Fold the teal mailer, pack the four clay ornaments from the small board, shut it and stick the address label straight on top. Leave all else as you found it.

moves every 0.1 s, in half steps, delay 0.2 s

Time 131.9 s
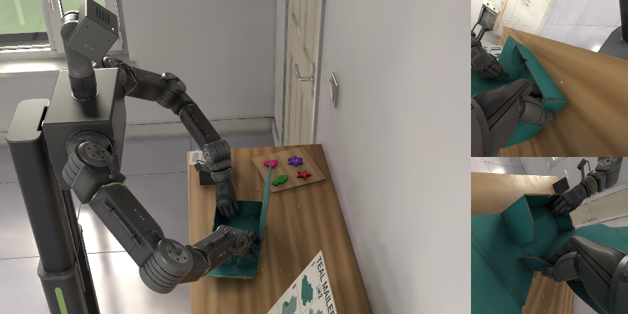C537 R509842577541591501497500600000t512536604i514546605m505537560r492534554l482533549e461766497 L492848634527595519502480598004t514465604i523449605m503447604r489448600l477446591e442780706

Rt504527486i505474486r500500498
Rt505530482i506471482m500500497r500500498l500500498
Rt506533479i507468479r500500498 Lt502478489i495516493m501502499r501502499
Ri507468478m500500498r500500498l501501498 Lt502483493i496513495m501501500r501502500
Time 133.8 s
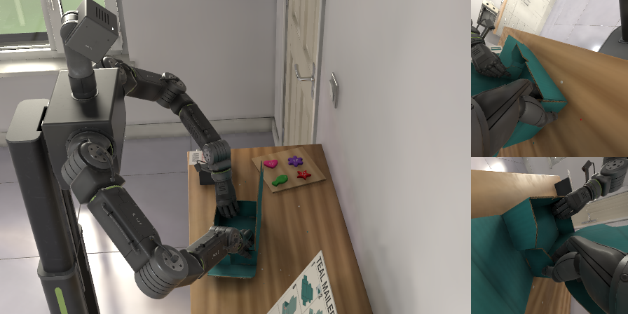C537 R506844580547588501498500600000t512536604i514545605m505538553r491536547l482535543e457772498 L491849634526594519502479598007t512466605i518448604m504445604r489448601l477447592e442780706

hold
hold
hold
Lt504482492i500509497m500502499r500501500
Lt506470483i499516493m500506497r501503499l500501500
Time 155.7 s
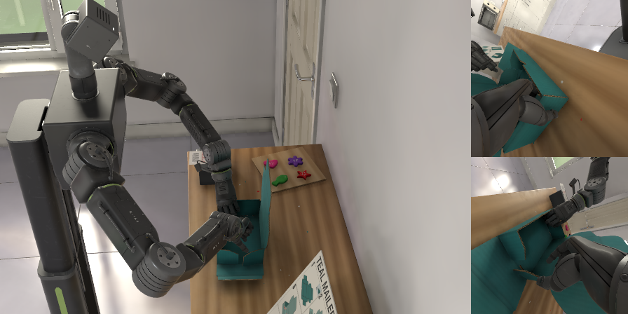C537 R504831579542591503491500600018t513518605i513561606m505537562r492534555l482533550e457764493 L492849634526595519502480598004t514464604i519448605m504449603r490451601l477451592e442780706

R505562496
R510556497500508500500
R510536499
hold
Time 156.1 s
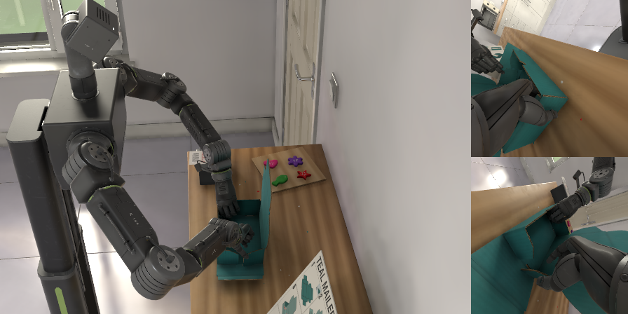C537 R505838578541591501497500600018t513518605i513561606m505537562r492534555l482533550e456768495 L492849634526595519502480598004t513464604i519448605m504448603r490450601l477451592e442780706

R500504500
hold
hold
Rt500508500i500494500
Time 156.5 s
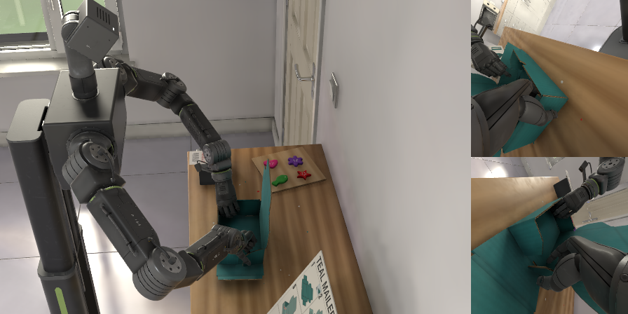C537 R506842578542591500498500600018t513518605i513561606m505537562r492534555l482533550e457771496 L492849634526595519502480598004t513464604i519448605m504448603r490450601l477451592e442780706

hold
Rt500508500i500494500
Rt499507499i500494499
Rt499506500i500494500
Rt500506500i501494500
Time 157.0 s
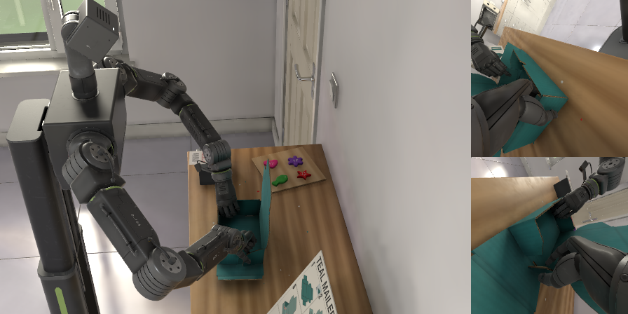C537 R506842578542591500498500600008t513526605i513555606m505537562r492534555l482533550e457771496 L492849634526595519502480598004t513464604i519448605m504448603r490450601l477451592e442780706

Rt500505500i500495500
Rt500506500i500494500
Ri500494500
Rt500502499i500496499
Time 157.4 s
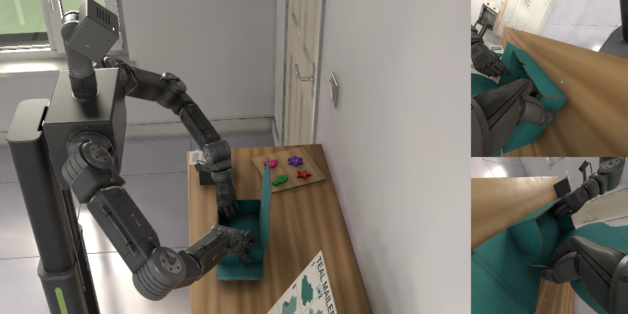C537 R506842578542591500498500600000t513533605i513548606m505537562r492534555l482533550e457771496 L492849634526595519502480598004t513464604i519448605m504448603r490450601l477451592e442780706

Rt502516493i503485493m500500499r500500499l500500499
Rt505531483i506474484m500500497r500500497l500500498
Rt507539474i508467475l501500498
Rt506537476m500500497l501500498
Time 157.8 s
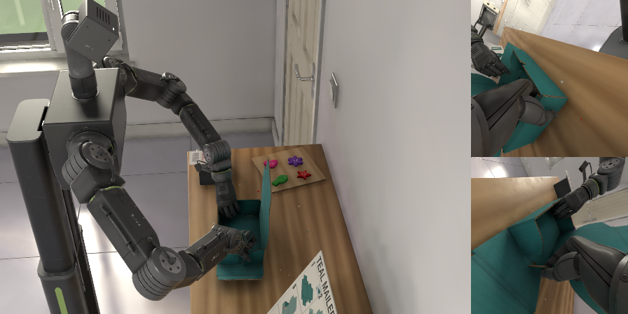C537 R506842578542591500498500600000t512534605i514544606m505537562r492534555l482533549e457771496 L492849634526595519502480598004t513464604i519448605m504448603r490450601l477451592e442780706

Rt507537476m500500497r500500498l501500498
Rr500500498
Ri508467477m500500497r500500498l500500498
hold
Rm500500498r499500498l500500498
Rt508537476m500500498r499500498 Lt501468480r501505498
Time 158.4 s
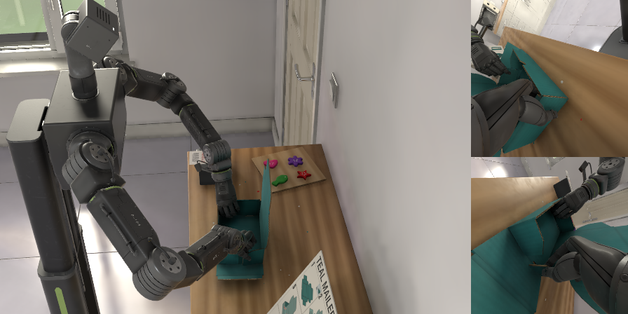C537 R506842578542591501498500600000t511536604i514544605m505537555r492534550l482533545e457771496 L492849634526595519502480598004t513464604i519448605m504448603r490450601l477451592e442780706

Lt499474486i498518493m500503500r501504499
Lt498479490i498515494m500501500r501503499
Rm500501498r500501499l500501499 Lt497483492i497513495m500500501
Lt496486494i497511496m500499500r500502499l499499500
Lt496487495i498510497
Lt497489496r500501500
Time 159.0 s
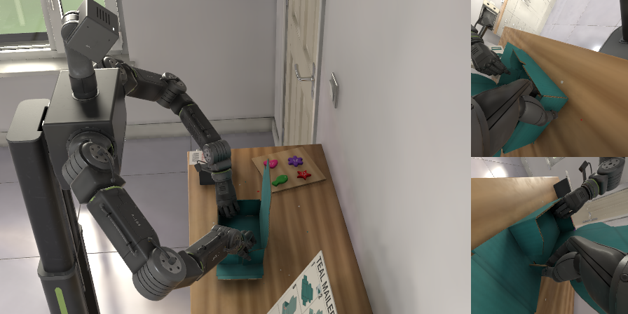C537 R506842578542591501498500600000t511536604i514544605m505538553r492535548l482534544e457771496 L491849634526595519502480598005t512465604i517448605m504447604r490450601l477450592e442780706

Lt498490496i500509497
Li500508497m500499500
R497498505 Lt499491496
R495500512 Lt499491497i500507498
R492504517501500496500
R488510516500500494500
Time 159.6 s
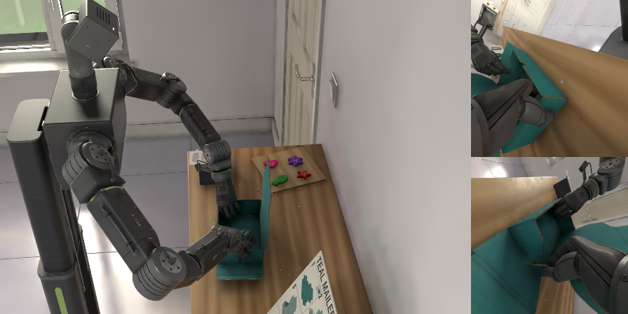C537 R506842578542591501498500600000t512536604i514544605m505538552r492535548l482534543e457771496 L492849634526595519502480598006t512466604i517447605m504446604r490450601l477450592e442780706

R488518510500500492500 Lt499492497
R489526505500500494500
R492526502
R498520501
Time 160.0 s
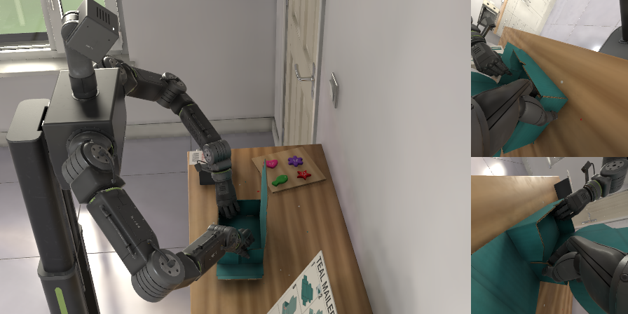C537 R505844581546589501498500600000t513536604i514545605m505538552r492535548l482534543e455774498 L492849634526595519502480598007t512466604i518447605m504446604r490450601l477450592e442780706

R501520498t506535476i508466475r500501499l500501499
hold
hold
hold
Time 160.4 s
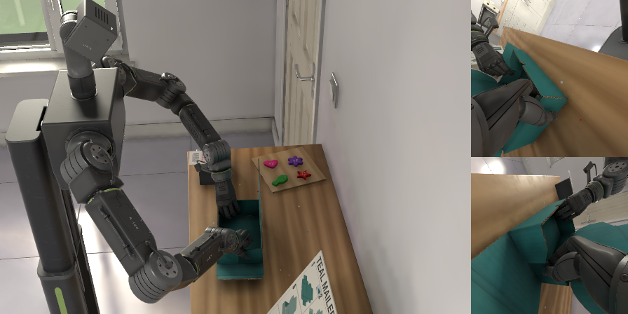C537 R505844581547588502498499600000t512538603i514546605m505538552r492535547l482535543e455775498 L491849634526595519502480598007t512466604i518447605m504446604r490450601l477450592e442780706

hold
hold
Rt507532479r500501500
hold
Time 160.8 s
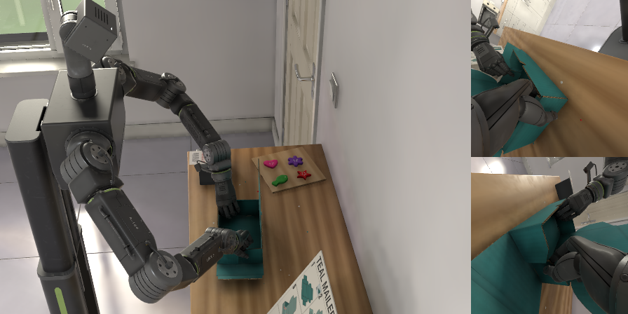C537 R505845581547588502498499600000t512539603i513548606m505538552r492536547l482535543e455775498 L491849634526595519502480598007t512466604i518447605m504446604r490450601l477450592e442780706

Lt501488495i500509497m500501500
Lt503477489i499515495m500505499r500503499l500501500
Lt505466479i499521490m500508497r500505498
Li499522490
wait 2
Rt507531481i507469482m500499501
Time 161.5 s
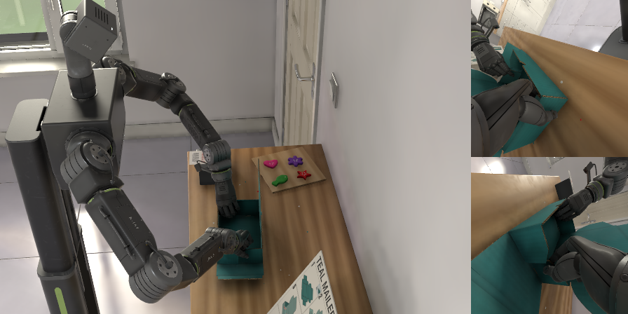C537 R505845581547588502498498600000t512539603i513548606m505538552r492536547l482535543e455775498 L491849634526595519502480598004t513464604i518448605m504448604r490450601l477450592e442780706

Rt515531482i502492496m500497513r500498503l500500501
Rt524535478i501524501m498512542r500498527l501496512
Rt531537473i505554490m497555550r496525551l497507536
Rt525533469i509559478m498593522r493572542l489542542
Rt515520473i506541478m499589500r492588509l483570518
Rt506513480i505519486m501550476r497565485l484558498
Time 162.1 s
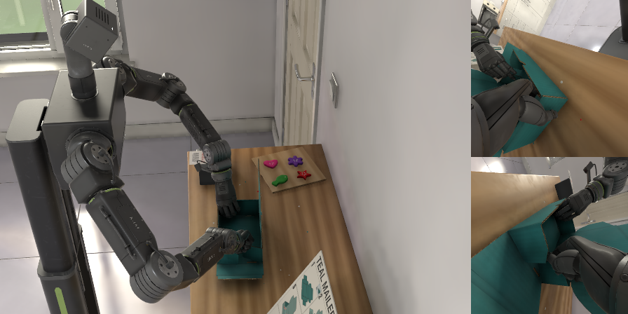C537 R505846581546589502498499600000t539571584i514589603m503557602r490541587l483533566e455776498 L491849635526595519502480598004t514464604i518448605m504448603r490451601l477450592e442780706

Rt502506490i501502498m501510492l493529488
Rt501495503i497481514m500484511r501499501
Rt497481512i493453522m500442518r502459517l501486508
Rt487469513i494436517m501416491r505423502l510450506
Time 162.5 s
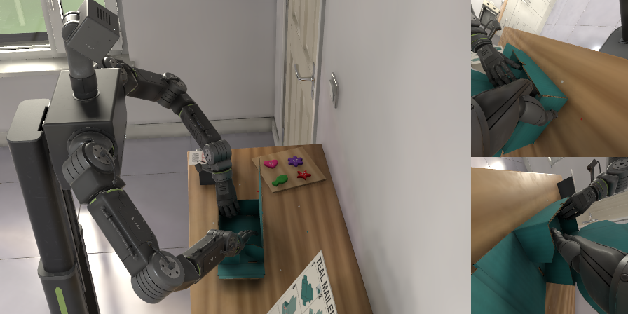C537 R505847581546589501498500600022t549587561i521615587m503627587r485620583l465598577e455776498 L492849634526595519502480598004t514464604i518448605m504448603r490450601l477450592e442780706

Rt476461504i498443506m502431466r506424469l515438485
Rt477464497i500465498m503464459r505454459l513452467
Rt481476494r502486471l509481470
Rt491489496i500494498
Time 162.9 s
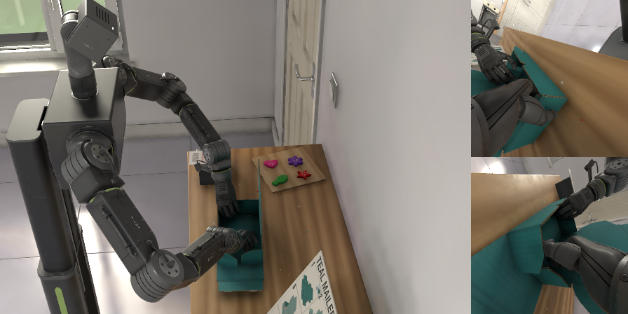C537 R505847581545589501499500600000t532555573i514550607m505541577r491538577l475541576e455776498 L491849635526595519502480598004t513464604i518448605m504448603r490450601l477450592e442780706

Rt496496499i500497499r500499495l501500495
Rt499498500i500498499r500500496l500500496
Rt499499500
R492480500
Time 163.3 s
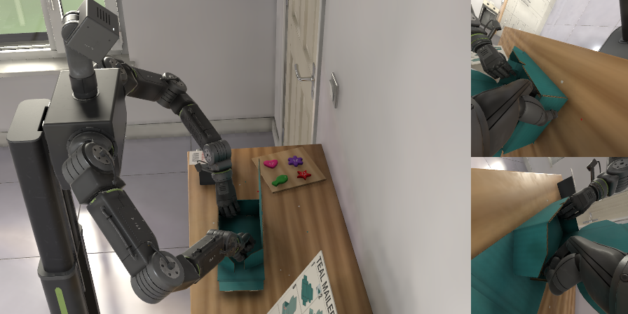C537 R505847581546589501498500600000t519538568i514541605m506537563r492533558l481532553e455776498 L492849634526595519502480598004t514464604i518448605m504448603r490450601l477450592e442780706

R484446501i500499500
R480424516505504503500i500498500
R484426544513508509500i500499500
R492446575521514517500i500501500
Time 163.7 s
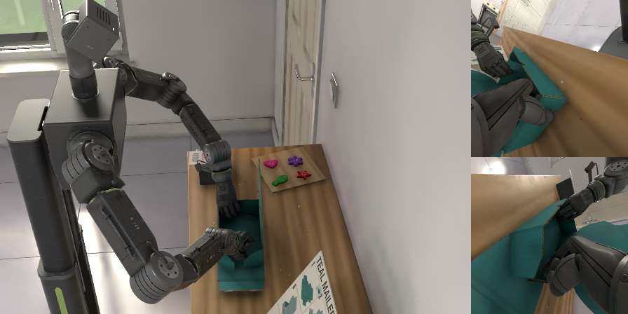C537 R504842581546589501498499600000t518537568i514540604m506537563r492533556l481532550e454773496 L492849634526595519502480598004t514464604i518448605m504448603r490450601l477450592e442780706

R500464594526518519500
R504476601531522522500
R504480601531522522500
R504482601531522522500i500501501
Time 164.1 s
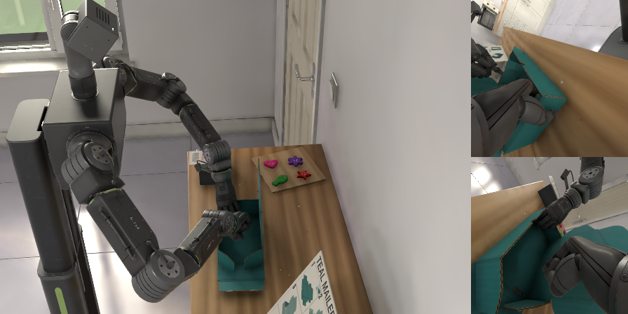C537 R503833594538592509508487599000t518537568i515539604m506537563r492533556l481532550e457778502 L492849634526595519502480598004t514464604i518448605m504448603r490450601l477450592e442780706

R504480601531522520500
R505484605530520518500
R508490608526518518500 Lt503468480
R510502605520512513500
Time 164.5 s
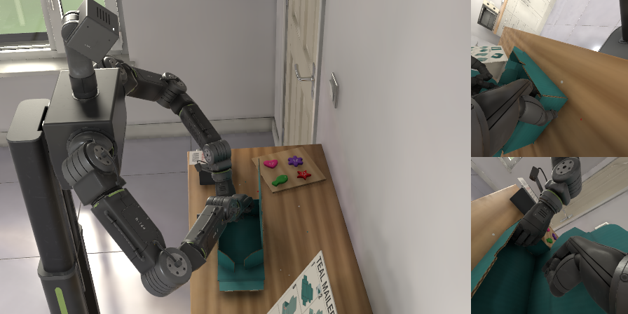C537 R503829612527594522524472593000t518537568i515539604m506537563r492533556l481532550e458787514 L492849634526595519502480598004t514464604i518448605m504448603r490450601l477450592e442780706

R509516597
R506520571504504501500i500501500
R503516539
hold
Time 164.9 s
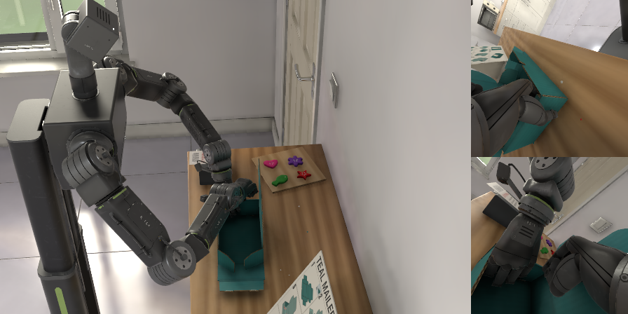C537 R505830630521593530532464588000t518537568i515540604m506537563r492533556l481532550e460794530 L492849635526595519502480598004t513464604i518448605m504448603r490450601l477450592e442780706

hold
hold
hold
hold
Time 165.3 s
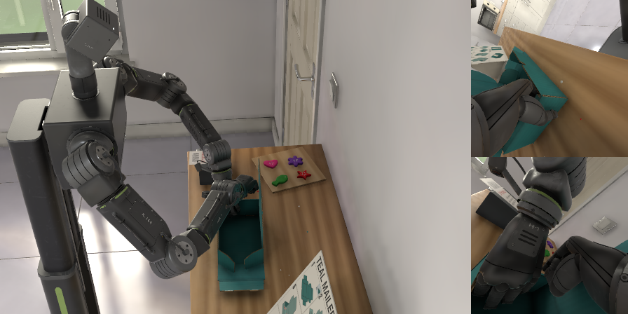C537 R505832633522593530533464587000t518537568i515540604m506537563r492533556l481532550e459795532 L492849635526595519502480598004t513464604i518448605m504448603r490450601l477450592e442780706

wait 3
R497506497 Lt501474486i499518493m500504499r500503499
R498514499 Lt500479490i499516494m500503499
R498524499 Lt499482492i499514495m500502499r500502499
R498532501 Lt499485494i499512496m500501500l500499500
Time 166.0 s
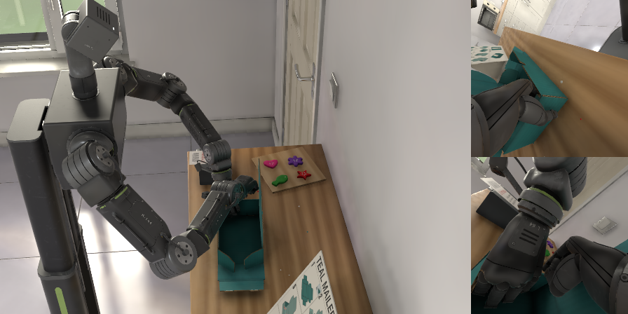C537 R505833633522593530533464587000t518537568i515540604m506537563r492533556l481532550e459795532 L492849635526595519502480598004t513465604i518448605m504448604r490450601l477450592e442780706

R498534501 Lt499486494i500511496r501501500
R498534499i500499500 Lt499487495i500510497m501500500
R499530496 Lt499489496
Ri500494498 Li499509497m500501499
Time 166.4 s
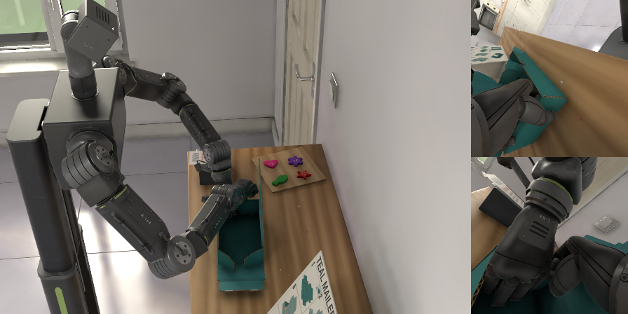C537 R505838634522593530533464587000t518537568i514545606m506537563r492533556l481532550e458796533 L491849634526595519502480598005t512465604i518448605m504447604r490449601l477450592e442780706

Lt499490496
Ri500494498 Li499508497m499500500
Lt500490496r500502499
Ri501493498 Lt501486495i500509497m500501500r500503499l500501500
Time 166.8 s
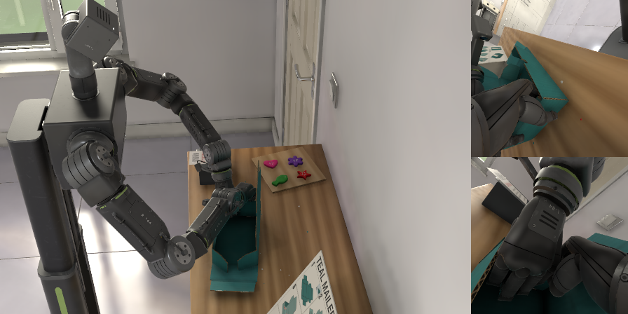C537 R505840634522593530533464587000t518537568i514544606m506537563r492533556l481532550e458796533 L492849634526595519502480598006t512466604i517448605m504447604r490449602l477450592e442780706

R499492502 Lt503475487i500515494m500505498r500504499
R497484505i501492497 Lt505466480i499521491m501508497r500505498
R497468505 Lr500506498
R498456501498500501500 Lt505467480
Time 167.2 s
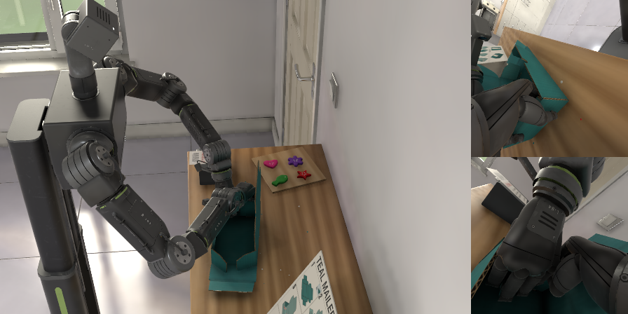C537 R505839634522593530533464587000t518537568i514541605m506537563r492533556l481532550e458796534 L492849635526595519503480598004t512465604i519448605m503448604r490449601l477450592e442780706

R497444482492498500500e526472480
R495440462482496503500e534460467 Lt504466479i495519491m499506498
R493446446472494504500i499503501
R493458440467492507500i499504502
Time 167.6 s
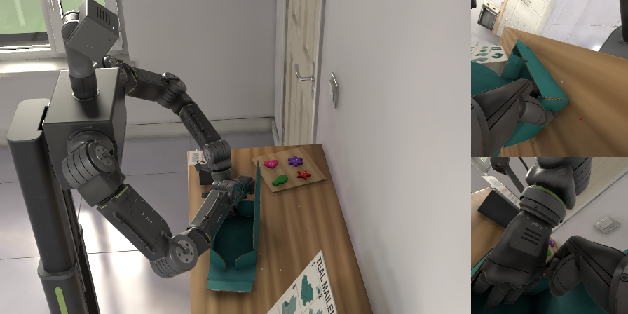C537 R505830632521594526532468589000t518537568i515536603m506537563r492533556l481532550e461793531 L492849635526595519502480598004t513465604i521449605m504449604r490449601l477450592e442780706

R494474456473494506500
hold
R496496493
hold
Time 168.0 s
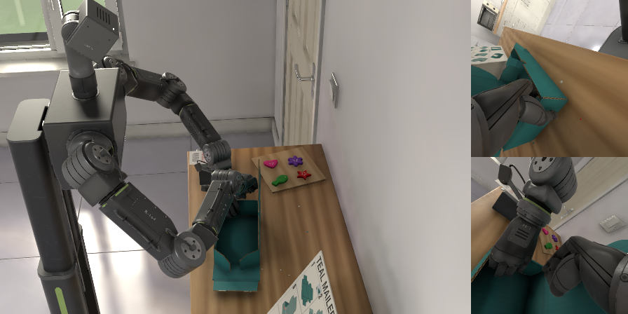C537 R504825624518598511530484594000t518537568i514540605m506537563r492533556l481532550e466787526 L492849635526595519503480598004t512465604i517449605m503448604r489450601l477450592e442780706

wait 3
L496498499
hold
L496498499
hold
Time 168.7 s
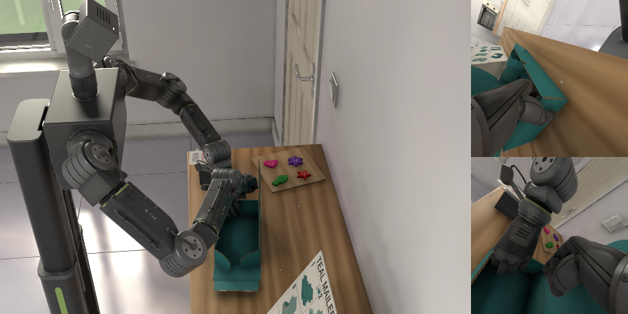C537 R504825624518598511530484594000t518537568i514540605m506537563r492533556l481532550e466786526 L491849635526595519503480598004t512465604i517449605m503448604r489450601l477450592e442780706

hold
Rt500500502i500503501
Rt499498515i498514503
Rt497484532i498531503
Rt496465534i499539500
Rt496456521i500536496l501500500
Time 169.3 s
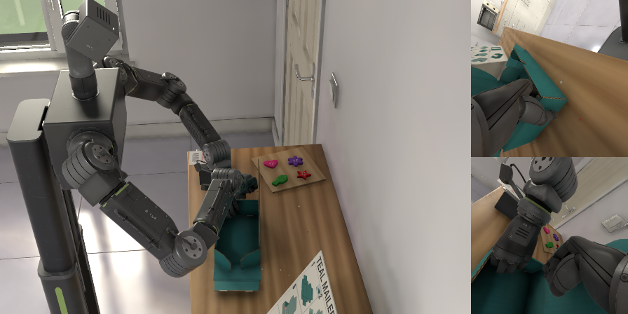C537 R504825624518598511530484594000t517537576i514547607m506537563r492533556l481532550e466786526 L491849635526595519502480598004t512465604i517449605m503448604r489450601l477450592e442780706

Rt497466506
Rt499483499i500512497
Rt500494499
Rt500497499
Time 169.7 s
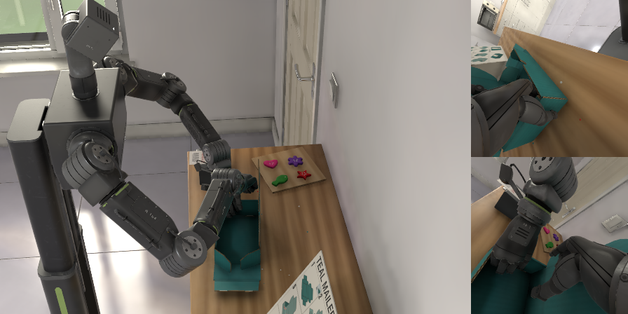C537 R504825624518598511530484594050t513497605i513582606m506537563r492533556l482532550e466786526 L491849635526595519502480598004t512465604i517449605m503448604r489450601l477450592e442780706

hold
hold
hold
R498500501t500510501i500495501 Li500520491m501507497
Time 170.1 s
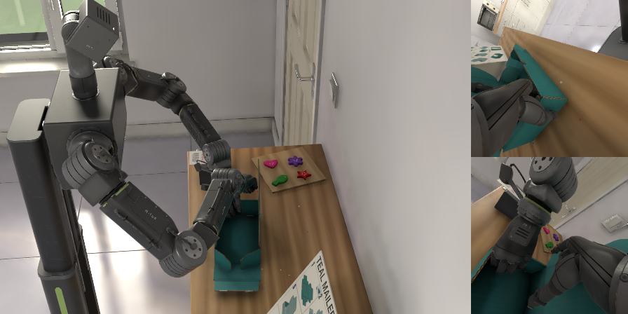C537 R504825624518598511530484594060t513490603i513589604m506537563r492533556l482532550e466786526 L491849635526595519503480598004t512465604i517449605m503448604r489450601l477450592e442780706

R499500502
R499500504t500509501
Rt500507500i500494500
R499500504t500507500i500494500
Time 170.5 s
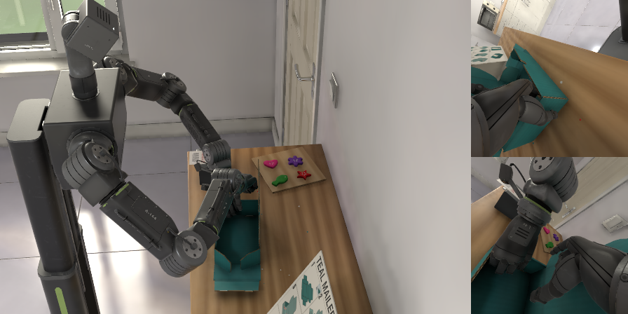C537 R504825624518598511530484594048t513499604i513584605m506537563r492533556l482532550e466786527 L491849635526595519502480598004t513465604i519449605m504449604r490450601l477450592e442780706

R499500504t500507500i500494500
R498500507t500507500i500494500
R497500505t500506500i500494500
R497502505t500505500i500494500
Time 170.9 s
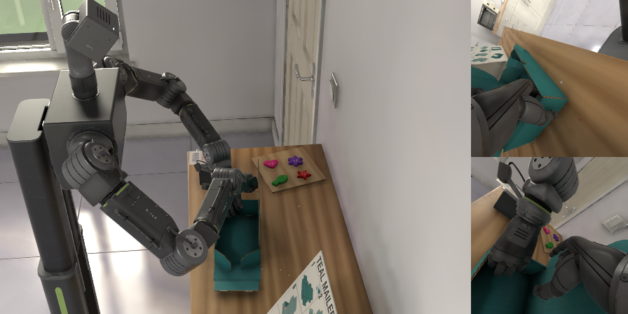C537 R505825625518598511530484594037t513507604i513576605m506537563r492533556l482532550e467787528 L491849635526595519502480598004t513465604i519449605m504449604r490450601l477450592e442780706

R500502506i500494500
R500502506t500503500i500494500
R500502508t500503500i500494500
R498502509t500503500i500495500
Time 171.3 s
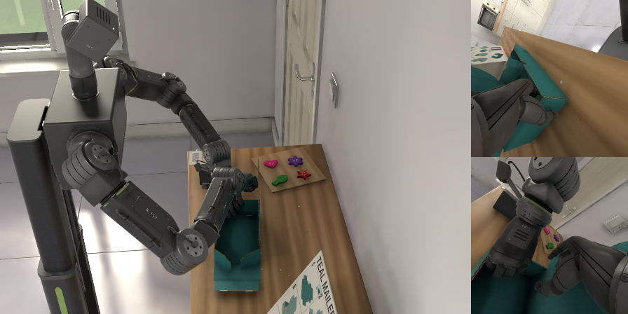C537 R505826626518598511530484594028t513512604i513568605m506537563r492533556l482532550e467787529 L491849635526595519502480598004t513465604i519449605m504449604r490450601l477450592e442780706

R498502509t500503500i500495500
R498502507t500504500i500495500
R498504507i500496500
R498504507t500504500i500496500
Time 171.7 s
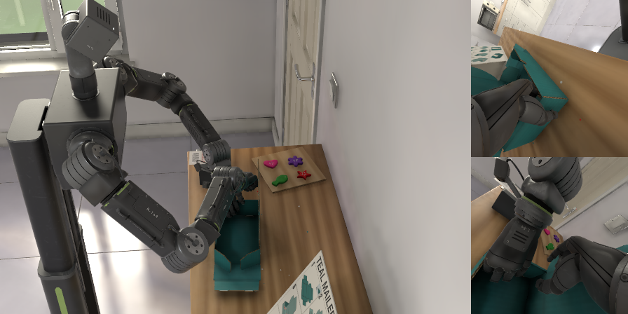C537 R505827628518598511530484594022t513515604i513562605m506537563r492533556l482532550e467787531 L491849635526595519502480598004t513465604i519449605m504449604r490450601l477450592e442780706

R500504508t500504500i500496500
R500504508i500496500
R500504506t500504500i500496500
R498504507i500496500
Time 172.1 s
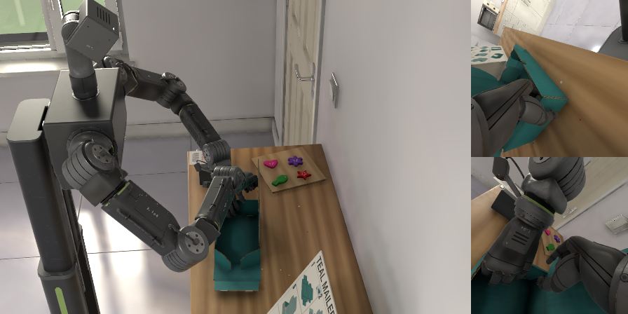C537 R505827629518598511530484594016t513519604i513558605m506536563r492533556l482532550e467788532 L491849635526595519502480598004t513465604i519449605m504449604r490450601l477450592e442780706

R497504505t500503500i500496500
R497504505t500503500i500496500
R499502504t500504500i500496500
R499502504i500495500
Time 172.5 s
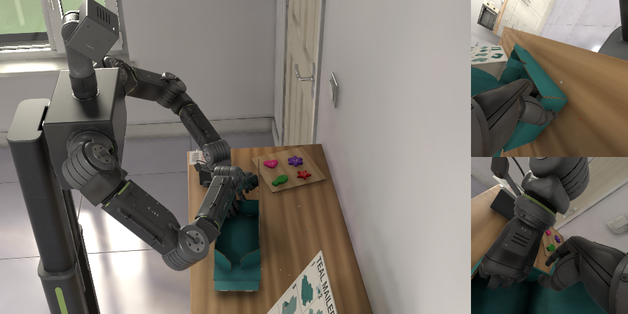C537 R505829631518598511530484594009t513523604i513553605m506536563r492533556l482532550e467788533 L491849635526595519502480598004t513465604i519449605m504449604r490450601l477450592e442780706

R499502504t500504500i501495500
R499502504t500504500i501495500
Rt500504500i501495500
R499500502t499504500i500495500
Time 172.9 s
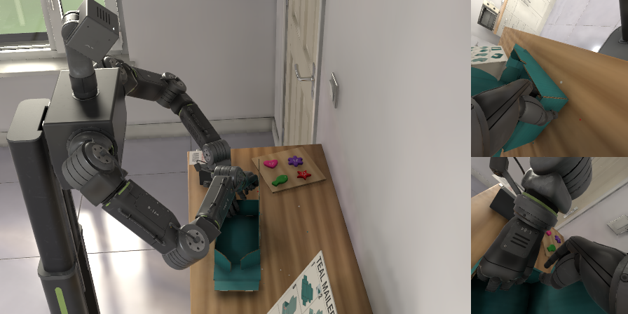C537 R505829632518598511530484594002t513527604i514547605m506536563r492533556l482532550e467789535 L491849635526595519502480598004t513465604i519449605m504449604r490450601l477450592e442780706

R499500502t499504500
Rt500504500i500497499
R498500501t500504500
Rt500504500
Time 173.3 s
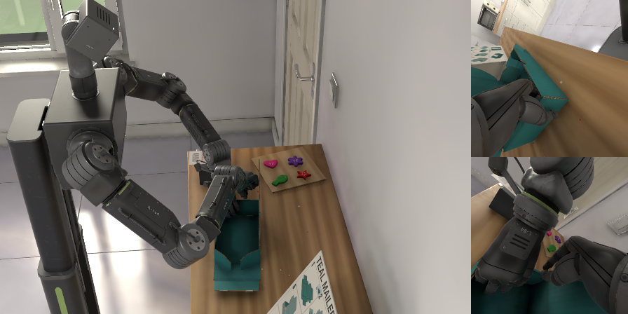C537 R505829633518598511530484594000t512532604i514543605m506536563r492533556l482532550e467789535 L491849635526595519502480598004t513465604i519449605m504449604r490450601l477450592e442780706

Rt500504500
Rt501509496i502490496m500500499r500501499l500501499
R498500499502498499500t501511495i502488495m500500497r500500497l501500498
R498504501514498498500t501504498i501495498l501500498
R498510501524498495500m500500497r500500497l501500498
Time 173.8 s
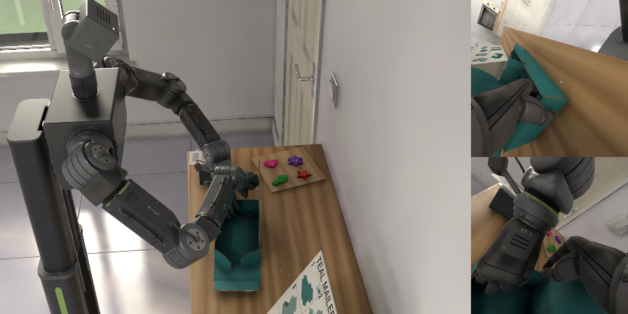C537 R505829633518598511530484594000t512535604i514543605m506537562r492534556l482533550e467789535 L491849635526595519502480598004t513465604i519449605m504449604r490450601l477450592e442780706

R498516501522498496500t501503499i501496499m500500497l500500498
R498518499i501496499r500500498
R498518501m500500498r500501498l500501499
R498518501502500499500 Lt505466479
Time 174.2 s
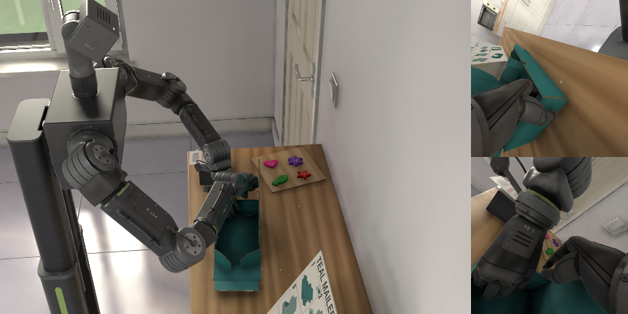C537 R506831633519596521528474592000t512534604i514543605m506537558r492534552l483533547e464791533 L491849635526595519502480598004t513465604i519449605m504449604r490450601l477450592e442780706

hold
R498504499t501503499
hold
hold
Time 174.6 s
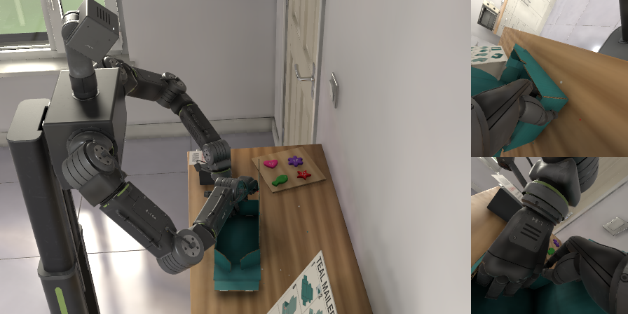C537 R506834634520595523528472592000t512534604i515543605m506537557r492534551l482534546e463792533 L491849635526595519502480598004t514465604i519449605m504449604r490450601l477450592e442780706

hold
Lt504472485i498517493m500505497r501503499
Lt503477489i498514495m500503498
Lt502481491i498512495m500502498r500502500
Lt502483493i498511496m500502499
Lt501485494i499510497m500501500r500502500
Lt501487495i499509497
Lt501487495
R498500499 Lt501488495i499508497m500501499
R498510499i500497499 Lt501489496l500499500
R498520499 Li500507498
R498526499
